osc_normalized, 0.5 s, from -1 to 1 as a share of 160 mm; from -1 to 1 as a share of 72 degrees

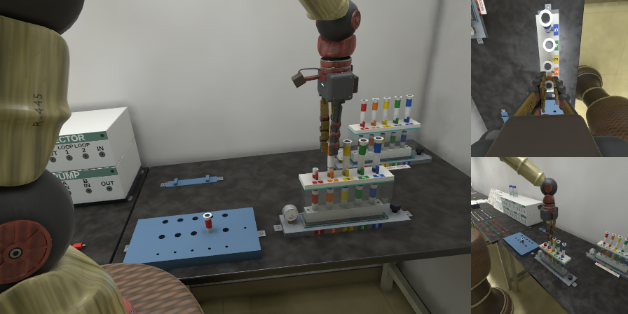R 308 -576 1033, 2 -1 -100, -96 29 -2, 14. Base. Camera -278 -142 1352, 86 -28 -43, -35 -93 -9

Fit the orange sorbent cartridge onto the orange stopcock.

[0.002, -0.012, 0.002, -0.003, -0.001, 0.000, 0.90, 0.000, 0.000, 0.000]
